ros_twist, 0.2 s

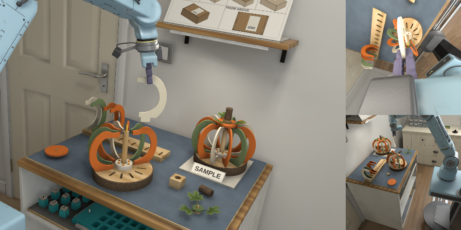R 607 -148 350, 10 -14 -99, -81 -59 0, 5. Base. Camera -264 -664 610, 85 41 -34, 47 -87 12

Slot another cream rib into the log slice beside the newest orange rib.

twist: {linear: {x: -0.013, y: -0.025, z: -0.260}, angular: {x: 0.02, y: -0.01, z: -0.23}}
gripper: {position: 0.000}
cmd_vel: {linear: {x: 0.000, y: 0.000}, angular: {z: 0.00}}
